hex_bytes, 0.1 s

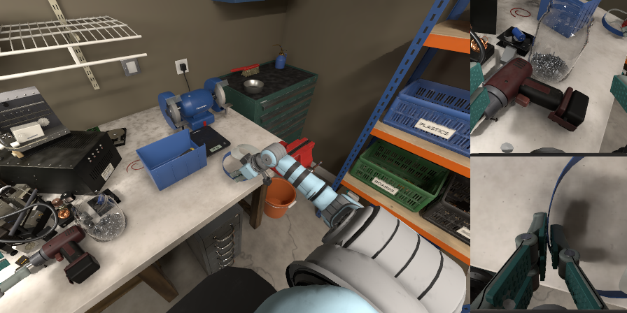R 6 582 502, -48 81 34, 58 0 81, 3. L -519 496 156, 38 29 88, 91 -30 -29, 120. Camera 629, 0 69 73, 100 0 0

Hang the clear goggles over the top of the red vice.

8AF8A476D7937DC858FFF800800800800800800000
